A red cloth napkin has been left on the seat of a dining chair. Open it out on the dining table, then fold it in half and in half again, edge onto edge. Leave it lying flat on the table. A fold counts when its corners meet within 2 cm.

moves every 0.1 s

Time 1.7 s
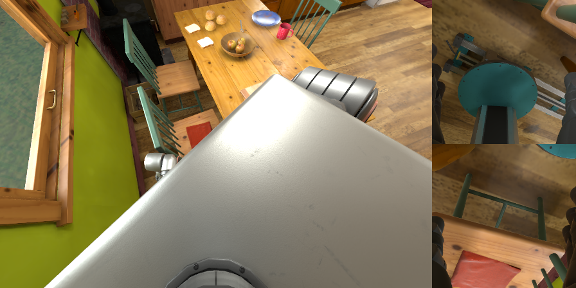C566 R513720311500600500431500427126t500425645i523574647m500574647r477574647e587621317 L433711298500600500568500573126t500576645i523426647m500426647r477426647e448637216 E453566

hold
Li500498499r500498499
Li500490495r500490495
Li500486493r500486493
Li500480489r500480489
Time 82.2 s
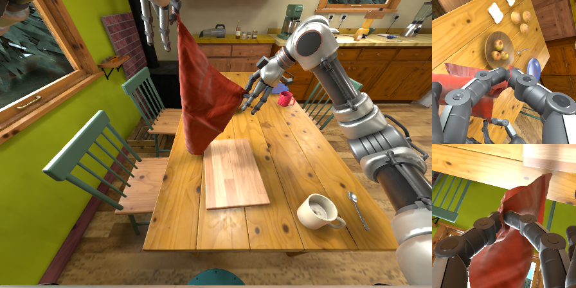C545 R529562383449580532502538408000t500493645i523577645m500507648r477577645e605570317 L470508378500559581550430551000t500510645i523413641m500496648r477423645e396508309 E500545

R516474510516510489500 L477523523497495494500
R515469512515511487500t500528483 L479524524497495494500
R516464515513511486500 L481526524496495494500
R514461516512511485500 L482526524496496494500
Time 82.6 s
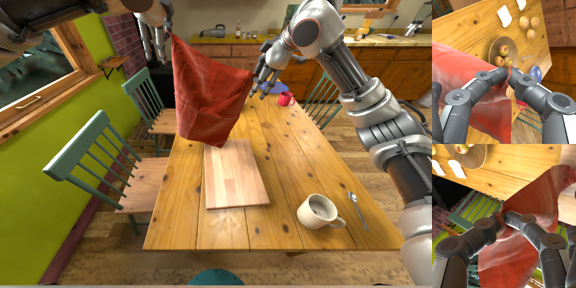C545 R537547390472578555498557418000t500493645i523577645m500507648r477577645e606560318 L461519388500563577540429558000t500510645i523413641m500496648r477423645e390516311 E500545

R512460516511511484500 L483525523497496495500
R510462515511511485500 L486522520498496496500
R508467513510509488500 L488518516498497496500
R507477510507507491500 L492512511498498497500
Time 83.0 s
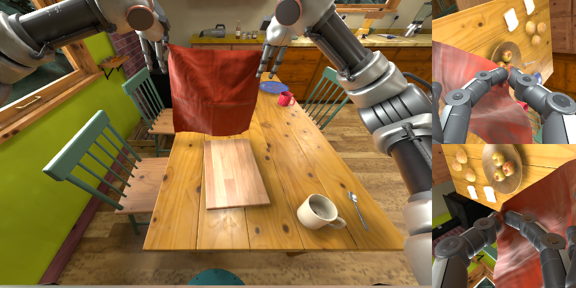C545 R542532396496573569500569427000t500493645i523577645m500507648r477577646e600546321 L455528396501566575532429563000t500510645i523413641m500496648r477423645e388523312 E500545

R504486506504504494500 L496507507
R502493503 L499504503500499500500
R501499500501501500500
hold
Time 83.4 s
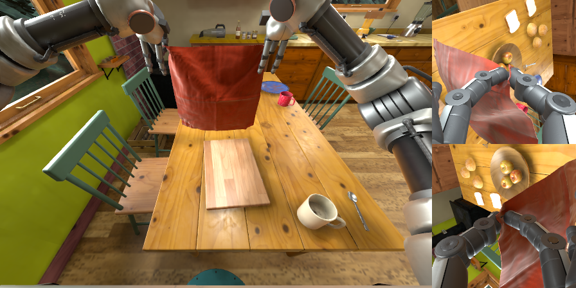C545 R542529397500571571500571429000t500493645i523577645m500507648r477577645e598543321 L454529398500567574531429563000t500510645i523413641m500496648r477423645e387524313 E500545

R500500500
hold
hold
B500496500
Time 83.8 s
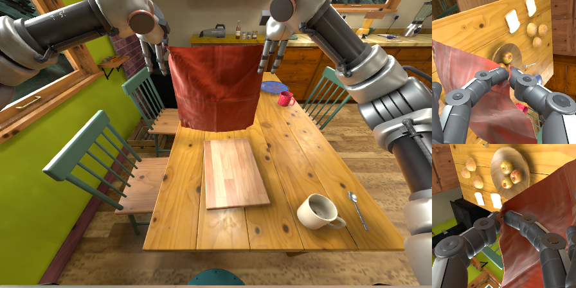C545 R542529397500571571500571429000t500493645i523577645m500507648r477577645e598543321 L454529398500567575531429563000t500510645i523413641m500496648r477423645e388524313 E500545

B500488500
B500477500
L504499500500500500500 B500467500
B500458500
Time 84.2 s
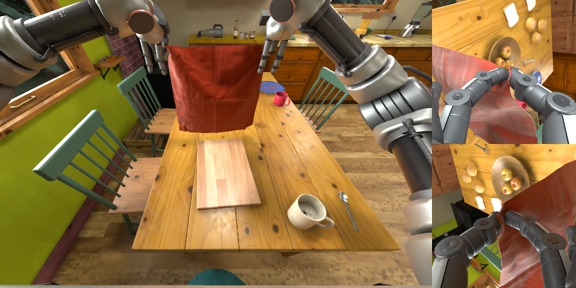C545 R542529397501571571500571429000t500493645i523577645m500507648r477577645e596543321 L455529398500567575531429563000t500510645i523413641m500496648r477423645e386524313 E500545

B500451500
B501445500
B501440500
B500436500
